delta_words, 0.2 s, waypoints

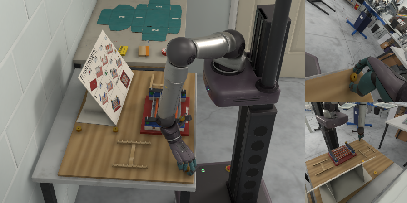R 117 1314 1181, -1 100 0, 64 0 -77, 36, tips 15 21 124, 24 72 125, 7 73 125, -10 41 66, -21 39 59. Base. Camera 1345, -1 63 78, 100 1 0

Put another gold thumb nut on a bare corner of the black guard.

R down 3 tipaway 0 close 10t500505500i500493500m500494500r500500499l500500499 B500500500
